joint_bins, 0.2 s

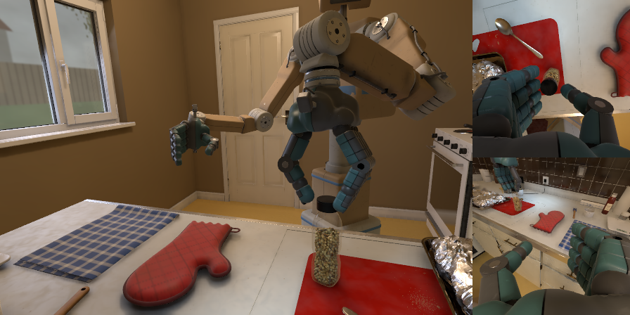R joints 31 10 70 79 -70 12, 655 -17 1082, 31 90 -29, 95 -30 8, 79, tips 0 -54 180, 43 51 184, 14 51 184, -14 51 184, -43 51 184. L joints 33 47 77 -145 107 -57, 566 550 1086, 8 16 -98, 60 -80 -8, 41, tips 0 34 179, 43 -34 184, 14 -34 184, -14 -34 184, -43 -34 184. Torso joints 678. Camera 889 921 1259, -38 -90 -22, -92 40 -5

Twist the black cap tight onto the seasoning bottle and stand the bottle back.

128 128 128 128 128 128 131 128 128 128 128 128 128 128 128 128 128 128 128 128 128 128 133 133 133 133 137 130 112 128 133 128 128 123 128 128 123 128 128 123 128 128 123 128 128
